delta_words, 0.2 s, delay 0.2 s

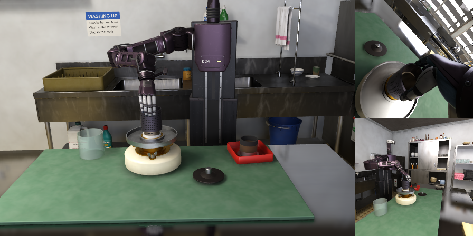R -105 368 1183, 1 100 0, 11 0 -99, 76, tips 12 -4 104, 18 83 105, 3 84 105, -10 82 103, -23 78 91. Base. Camera 601, -1 32 95, 100 2 0

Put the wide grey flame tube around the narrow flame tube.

R down 24 tipaway 0 close 15t501524501i499487501m500491501r500496500l500501500 B500500500
